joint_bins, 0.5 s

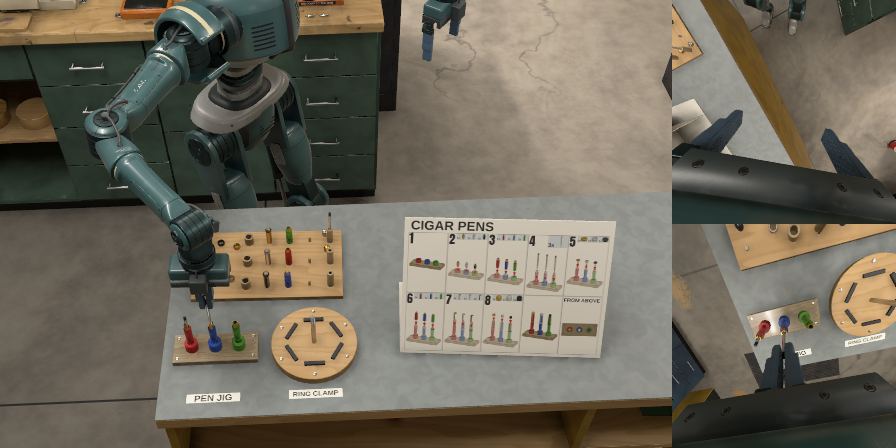R joints 92 81 -97 69 -89 84 -138, 410 -615 173, 0 -2 -100, 80 60 -1, 5. L joints 120 32 -101 87 -65 96 -126, 479 149 375, 0 0 -100, 0 100 0, 110. Torso joints 493. Base. Camera 1190 -1234 1441, -40 54 -74, 81 58 -1

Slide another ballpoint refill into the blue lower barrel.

116 125 124 125 132 113 127 0 128 128 128 128 128 128 128 255 128 128 128 128
